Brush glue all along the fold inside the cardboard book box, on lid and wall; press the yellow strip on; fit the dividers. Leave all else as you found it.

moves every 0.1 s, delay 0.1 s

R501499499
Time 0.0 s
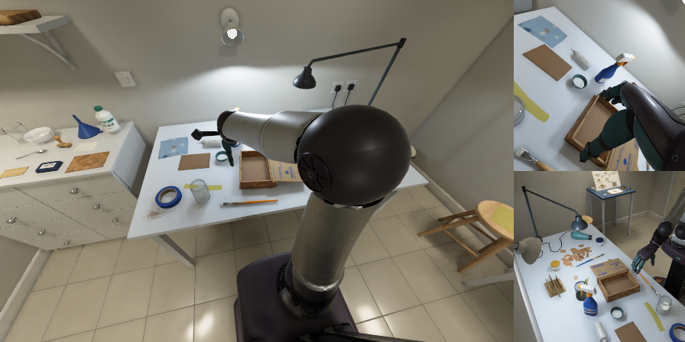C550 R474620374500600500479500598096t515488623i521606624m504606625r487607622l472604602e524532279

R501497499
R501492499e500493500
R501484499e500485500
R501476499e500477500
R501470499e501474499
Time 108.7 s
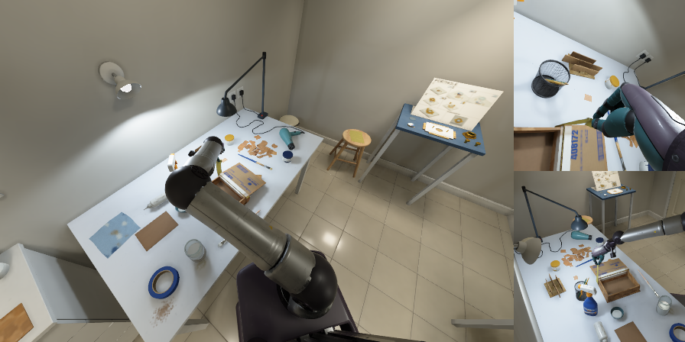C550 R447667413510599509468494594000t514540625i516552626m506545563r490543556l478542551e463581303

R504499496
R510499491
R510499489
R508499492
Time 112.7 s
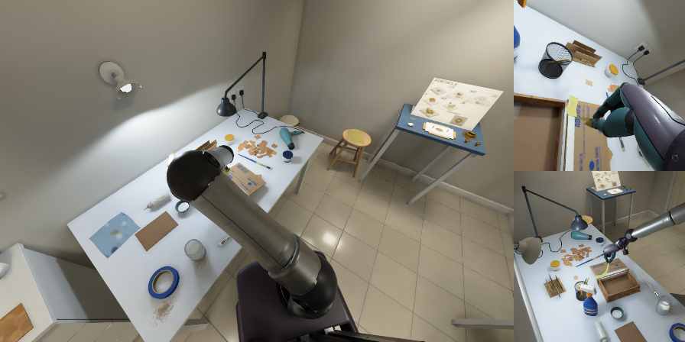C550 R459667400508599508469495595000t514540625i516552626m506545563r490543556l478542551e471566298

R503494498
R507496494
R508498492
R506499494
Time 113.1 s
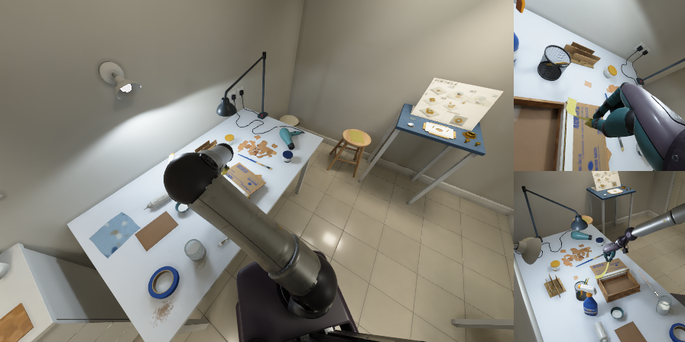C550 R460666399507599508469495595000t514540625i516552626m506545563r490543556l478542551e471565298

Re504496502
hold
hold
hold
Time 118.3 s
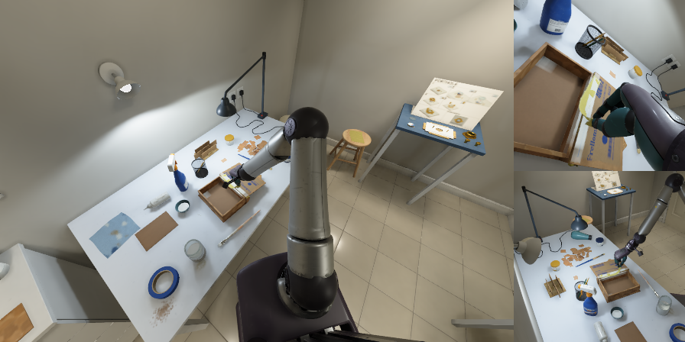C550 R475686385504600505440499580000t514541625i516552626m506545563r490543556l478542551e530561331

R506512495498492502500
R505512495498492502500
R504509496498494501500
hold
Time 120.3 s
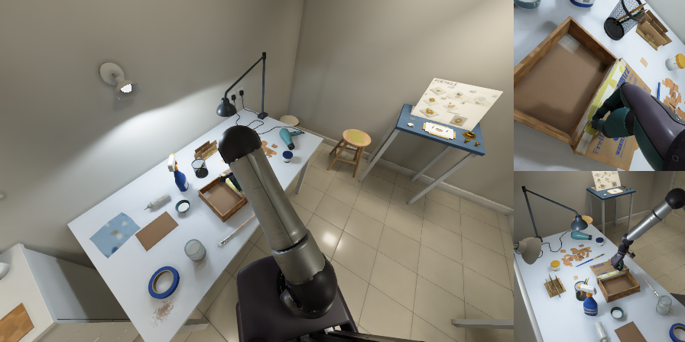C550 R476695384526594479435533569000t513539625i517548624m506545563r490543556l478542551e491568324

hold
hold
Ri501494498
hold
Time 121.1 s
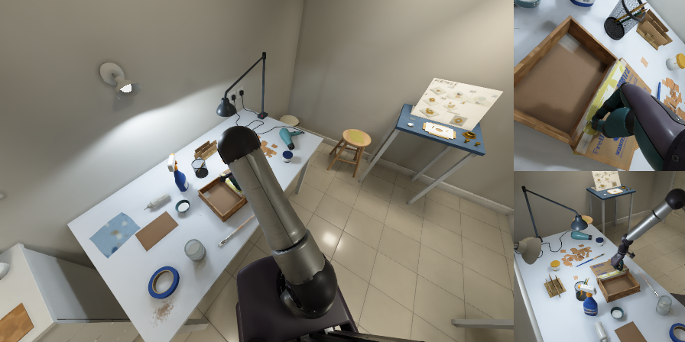C550 R476695384526594478435534568000t513539625i517548625m506545563r490543556l478542551e491568324

R504494496t503503499i500502500m500499506r500499504l501497503
R503487497t502489499i498513500m500497508r500497507l501498507
R502480498i498514500m500499508r500498508
R501481499m500500506l500500504
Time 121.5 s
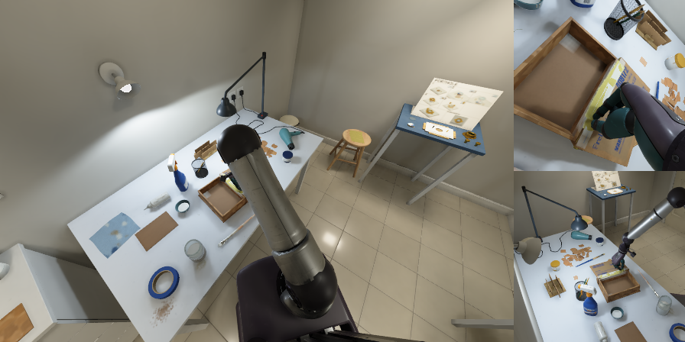C550 R477691382526594478435534568002t515534624i516558626m506542571r490540563l479539557e491565321

Ri499506500r500500502l500500502
Rt500498500r500500501
Rl500500501
hold
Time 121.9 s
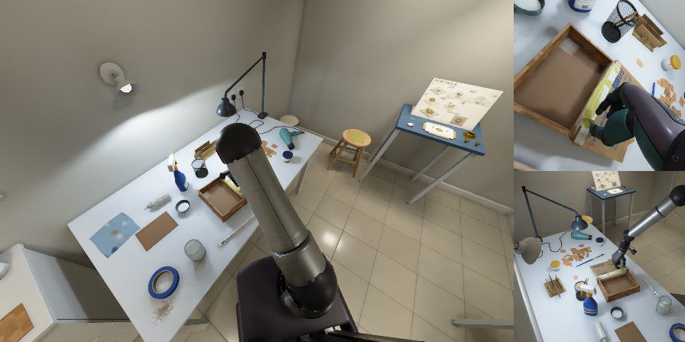C550 R477688383526594478435534568009t515530624i515564626m506543574r490540565l479539559e491564320

hold
Rt500499501i500502501m500500501
Rt500490502i500512502m499501511
Rt500476502i503526501m498513533
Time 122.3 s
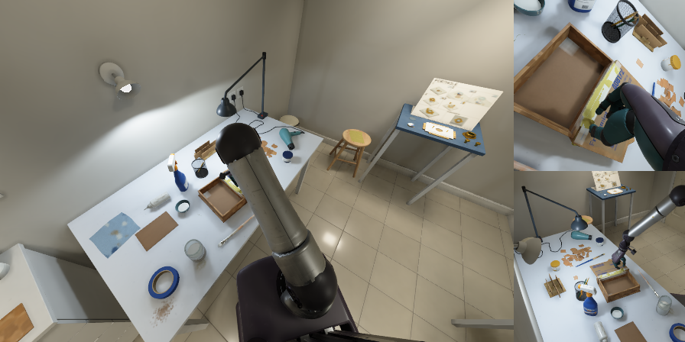C550 R477688383526594478435534568014t515527625i515568627m506543577r490540566l478539559e491564320

Rt500465500i507534499m498542547
Rt500468497i507528497m500554538
Ri506516497m502548517
Rm502527502
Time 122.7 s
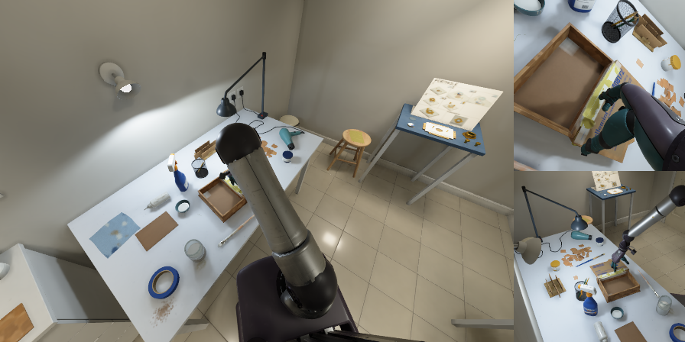C550 R477688383526594478435534568094t515490624i522604625m505595626r490540566l478539559e491564320

Rm501512499
hold
hold
R498497505498500507500e518500512
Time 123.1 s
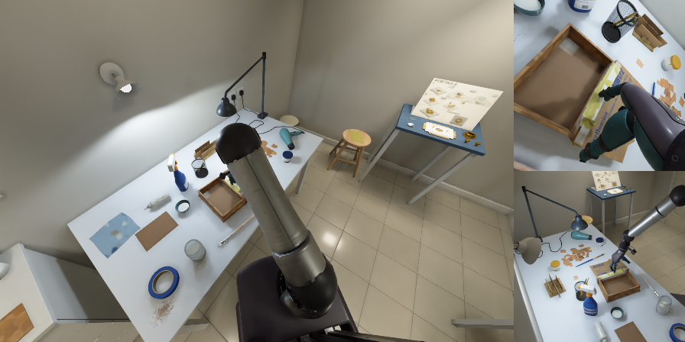C550 R477688383526594478435534568096t515488623i524605625m506606625r490540566l478539559e491564320

R494494512496499514500e533502522
R490493521495499519500e540507529
R486494525495499520500e535514530
R480499528496500515500e521521527
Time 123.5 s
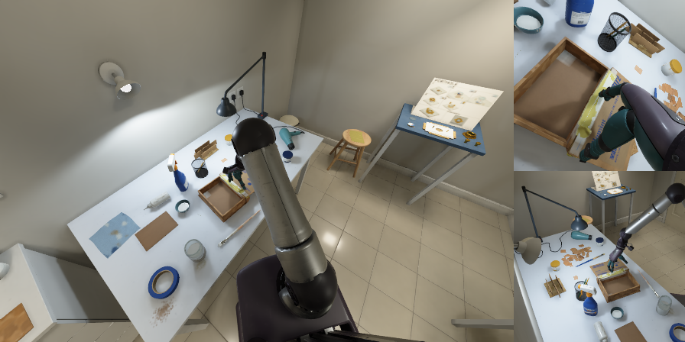C550 R473687387512596474430527566096t515488623i524605625m506606625r490540566l478539559e499564325

R478505528497500510500e507526523
R481511522e498526517
R487514515e495523513
R494513507e496515508
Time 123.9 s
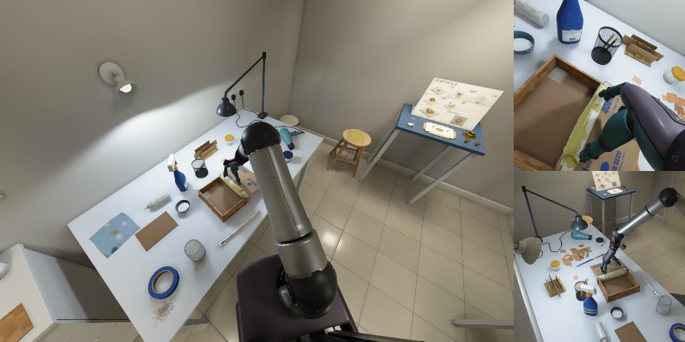C550 R465690396501596471427521565096t515488623i524605625m506607625r490540566l478539559e503574334

R498509502501500501500e498509505
R499504498e499504502
R498502496
hold
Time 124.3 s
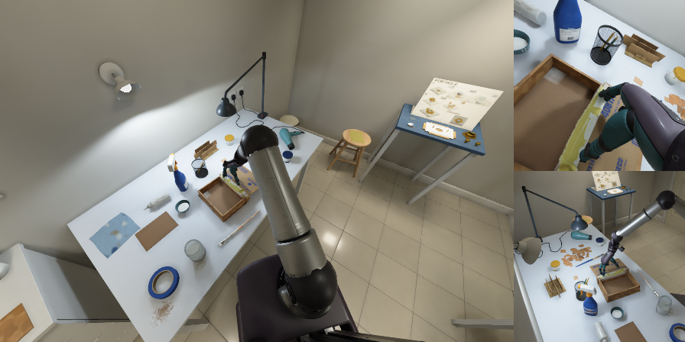C550 R464692397500596472427520566096t515488623i524605625m506606625r490540566l478539559e503575335

R499503497
R500503497
Rm501502500
hold
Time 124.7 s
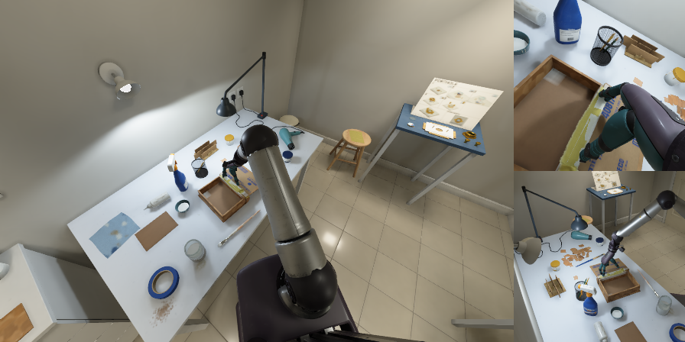C550 R464692397500596472427519566096t515488623i524605625m505605625r490540566l478539559e502575335

R500501497m502503500
R500493497
R500484497
R501484498
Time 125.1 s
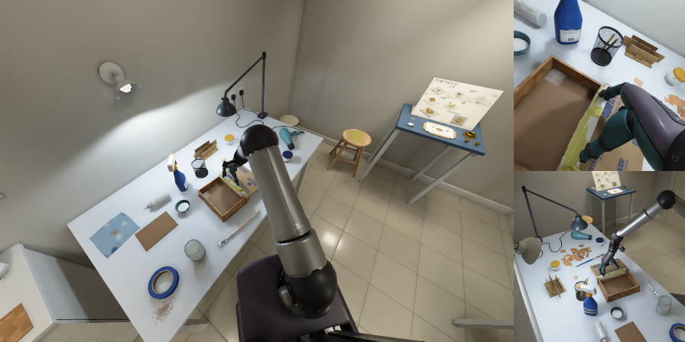C550 R464690396500596472427519566096t515487623i524605625m507608625r490540566l478539559e502574334

R502489499m499499500
hold
hold
R501499499
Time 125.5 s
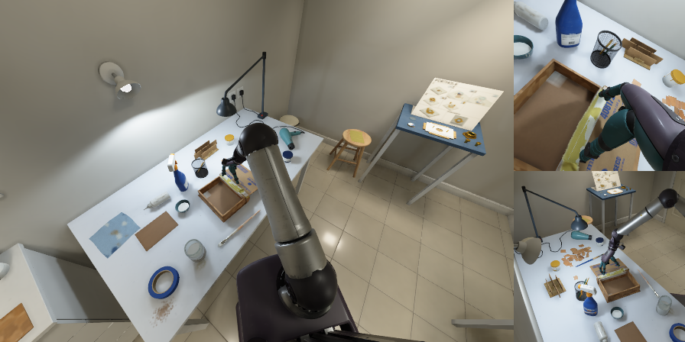C550 R464688396501596471427520565096t515487623i524605625m506607625r490540566l478539559e502573333

hold
R499502501
R497508505
R496512506
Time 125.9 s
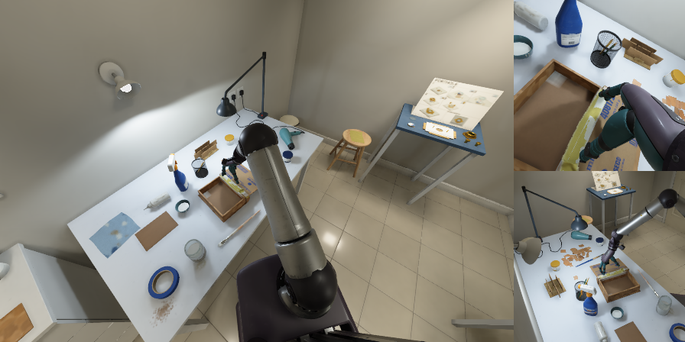C550 R463689397501596471427520565096t515487623i524605625m506607625r490540566l478539559e501574334

R498511504
R498507500
R498503497
R497501495
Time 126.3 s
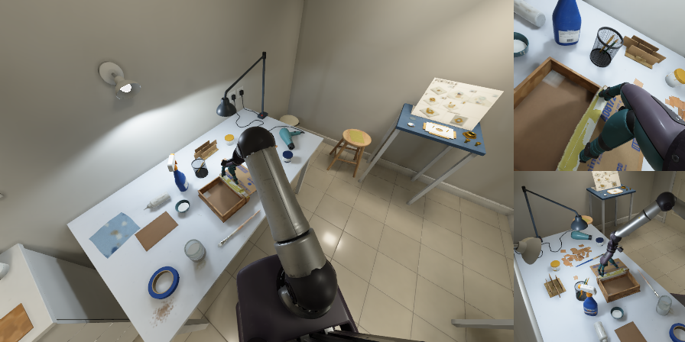C550 R462692398501596471427520565096t515487623i524605625m506606625r490540566l478539559e501576335

R497500494
R497496494
R498489496
R499486498m501500500
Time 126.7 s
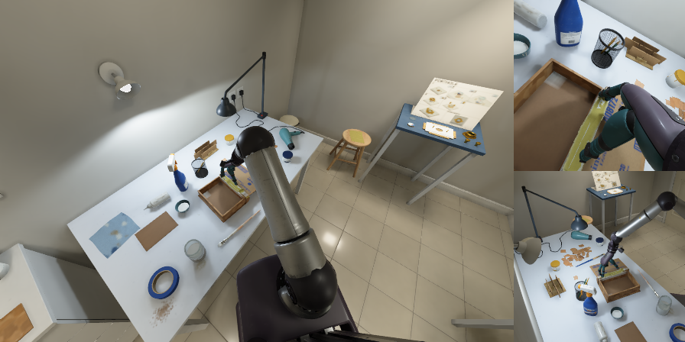C550 R461691397500596471427520566096t515487623i524605625m506607625r490540566l478539559e500575334

R501488499
hold
hold
hold
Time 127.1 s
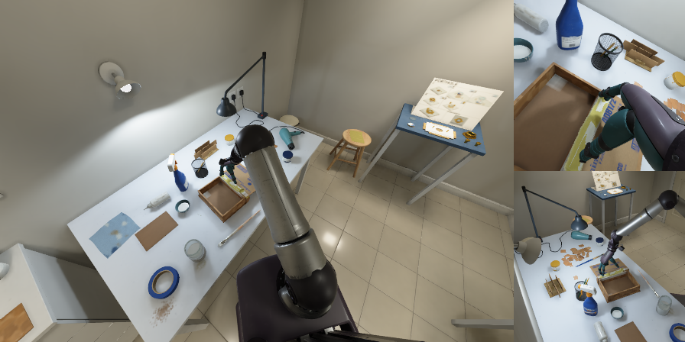C550 R461688397501596471427520565096t515487623i524605625m507606625r490540566l478539559e500574333

R499500499506500495500e492496494
R497502497511500489500
R495503496516500485500
R495504495517500483500
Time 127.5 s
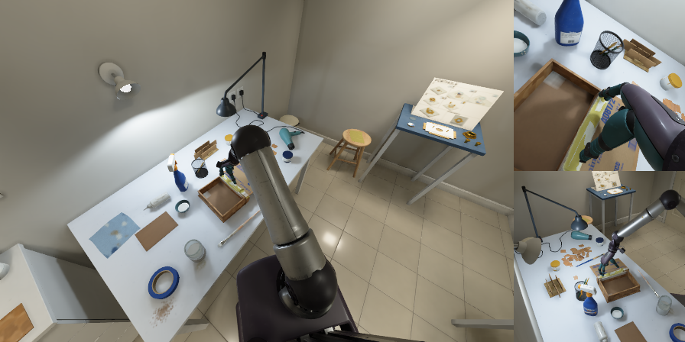C550 R460689396510598481429520568096t515487623i524605625m507606625r490540566l478539559e494572328

R495504496517500483500
R495504496517500483500
R496504496518500483500
R496505496517500484500
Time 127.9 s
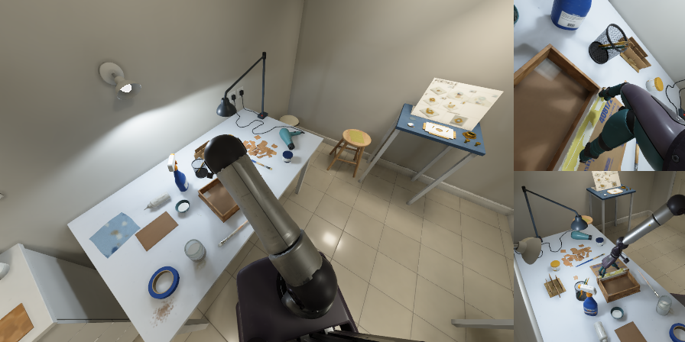C550 R459691396530595501433520572096t515487623i524605625m507606625r490540566l478539559e478573317

R497509497512500488500
R499512499
R501511500
hold
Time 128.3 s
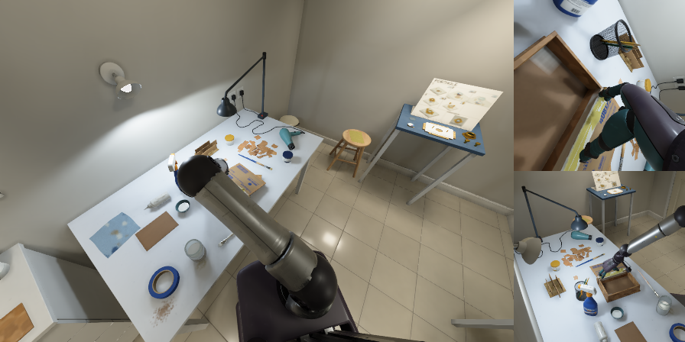C550 R459693397539591511435518574096t515487623i524605625m506605625r490540566l478539559e469578310

hold
R502504498m501503501
R502497498
R503491497498500499500m501504501
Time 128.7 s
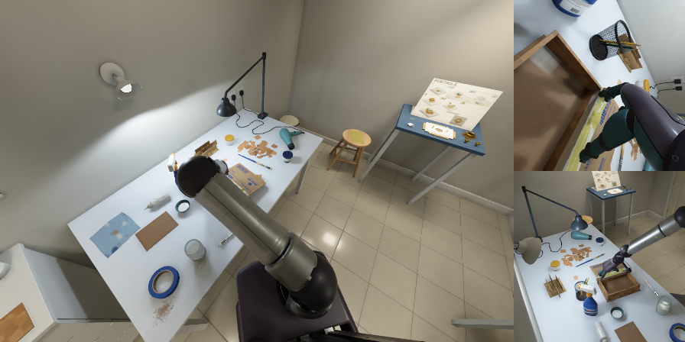C550 R458693397539591512435517574096t515487623i524605625m505604625r490540566l478539559e468579310

R506491495m501504500
R508495493m501501500
R508505493m500499500
R505512496
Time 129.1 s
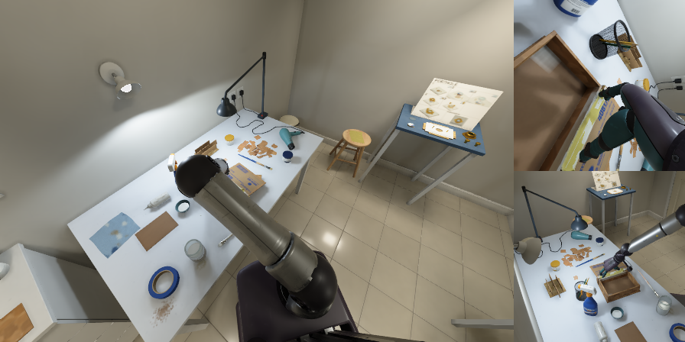C550 R460691395539591511435519574096t515487623i524605625m507608626r490540566l478539559e469576308

R502511498
R501507498
hold
R503504498m502501500
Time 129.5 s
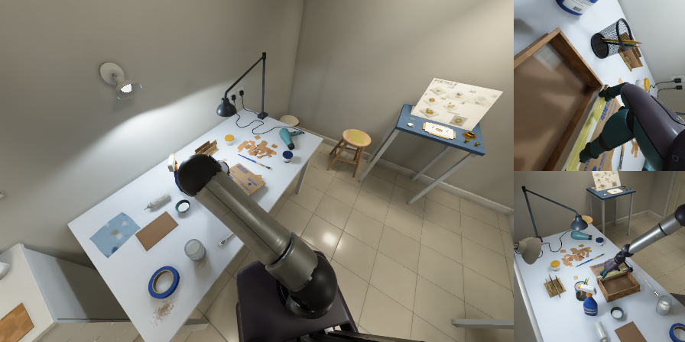C550 R460693395539591512435518574096t515487623i524605624m505605625r490540566l478539559e469577310

R503497498m503502500
R503490497
R505490495
R507495493
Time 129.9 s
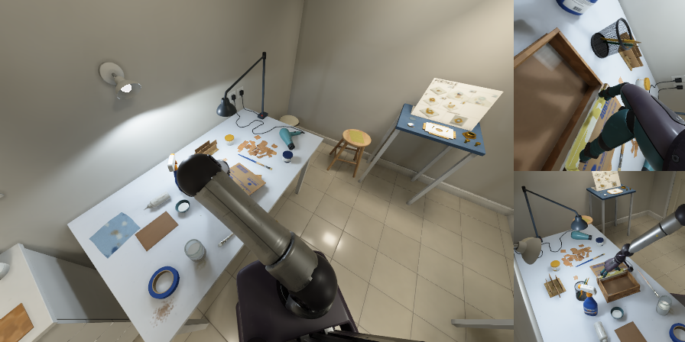C550 R461691394539591511435519574096t515487623i524605624m507607625r490540566l478539559e470575308

R507505493m499499500
R505512496
R502511498
hold
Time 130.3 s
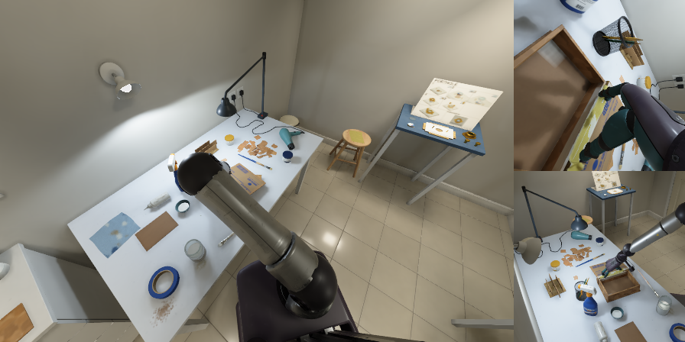C550 R462693393539591511435519574096t515487623i524605624m506606625r490540566l478539559e470575309

hold
R503504499m502502501
R503497499
R503490498m503503501
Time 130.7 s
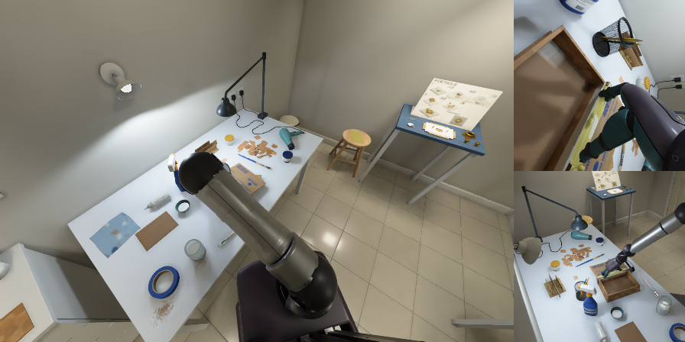C550 R462693393539591512435518574096t515487623i524605624m505605625r490540566l478539559e470575310

R506491495
R507495493m501500500
R507505493m499499500
R504511496
